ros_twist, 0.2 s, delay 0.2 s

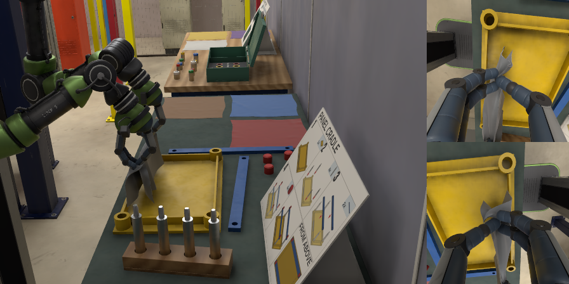R 391 -92 142, -4 0 -100, -100 -3 4, 0, tips 0 -5 142, 12 7 144, -12 6 144. L 385 95 143, -3 0 -100, 100 3 -3, 0, tips 0 6 142, 12 -8 144, -12 -5 144. Base. Camera 667 -1168 668, -7 91 -40, 100 6 -4

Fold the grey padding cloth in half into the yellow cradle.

right_twist: {linear: {x: 0.074, y: 0.004, z: -0.023}, angular: {x: 0.00, y: 0.11, z: 0.00}}
right_gripper: {position: 0.000}
right_thumb: {thumb_x: 0.000, thumb_y: 0.000, thumb_z: 0.000}
right_index: {index_x: 0.000, index_y: 0.000, index_z: 0.000}
right_middle: {middle_x: 0.000, middle_y: 0.000, middle_z: 0.000}
left_twist: {linear: {x: 0.076, y: 0.003, z: -0.026}, angular: {x: 0.00, y: 0.12, z: -0.01}}
left_gripper: {position: 0.000}
left_thumb: {thumb_x: 0.000, thumb_y: 0.000, thumb_z: 0.000}
left_index: {index_x: 0.000, index_y: 0.000, index_z: 0.000}
left_middle: {middle_x: 0.000, middle_y: 0.000, middle_z: 0.000}
cmd_vel: {linear: {x: 0.000, y: 0.000}, angular: {z: 0.00}}
